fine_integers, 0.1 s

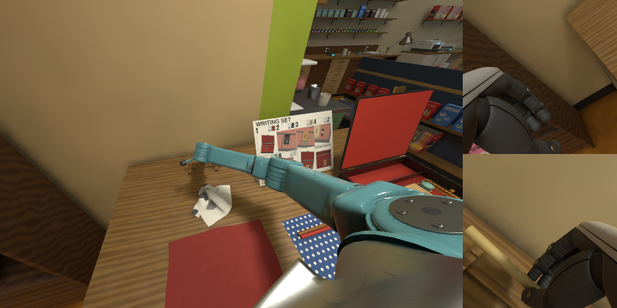R 692 -276 869, 23 -12 -96, 87 -42 26, 8, tips 15 35 123, 21 58 125, 4 58 125. L 415 359 1005, 1 0 -100, -99 13 -1, 23, tips 15 -28 124, 21 -66 125, 4 -66 125. Base. Head -36 39. Camera 137 -50 1376, 63 -45 -63, -58 -81 0
69249,-27631,86912,24638,15392,1993,758,1542,3532,12347,2060,5805,12475,360,5774,12479,41524,35939,100520,-20705,23557,-79,2292,1460,-2775,12411,2150,-6559,12497,391,-6574,12533,0,0,0,-6199,6801

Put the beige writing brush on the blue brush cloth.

65473,-27388,87608,24647,15544,1964,0,1655,4474,12041,2113,5226,12262,392,5454,12337,41519,35950,100525,-20705,23549,-71,2291,1443,-2773,12428,2147,-6566,12495,311,-6579,12466,-10,-20,0,-6174,6806
